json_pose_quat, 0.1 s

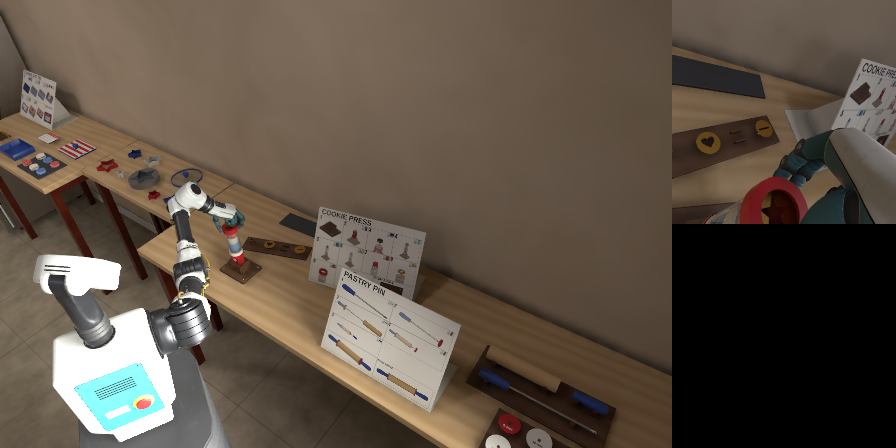R 601 -407 234, 1 0 -100, -10 -99 0, 51, tips 14 11 124, 24 77 125, 7 77 125, -10 43 56, -22 42 51. Base. Camera -851 -254 1380, 71 -29 -64, -42 -91 -6
{"arm": {"position": [0.601, -0.407, 0.234], "rotation": [0.002, 0.999, -0.052, 0.006], "gripper": 0.051, "thumb": [0.014, 0.011, 0.124], "index": [0.024, 0.077, 0.125], "middle": [0.007, 0.077, 0.125], "ring": [-0.010, 0.043, 0.056], "little": [-0.022, 0.042, 0.051]}, "base": [0.000, 0.000, 0.000]}

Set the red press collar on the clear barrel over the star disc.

{"arm": {"position": [0.600, -0.406, 0.226], "rotation": [0.002, 0.998, -0.060, 0.001], "gripper": 0.036, "thumb": [0.018, 0.055, 0.111], "index": [0.022, 0.055, 0.120], "middle": [0.005, 0.055, 0.118], "little": [-0.021, 0.041, 0.052]}}
